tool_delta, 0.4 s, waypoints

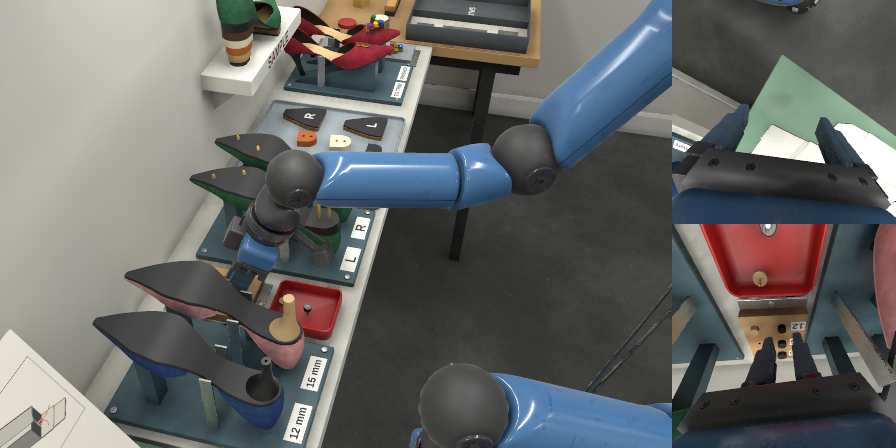R -140 717 676, -42 91 3, -6 0 -100, 26. L 115 709 314, 0 100 0, 15 0 -99, 94. Camera 761, 1 66 75, 100 -1 0

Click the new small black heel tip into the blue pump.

R508500517 L500500500
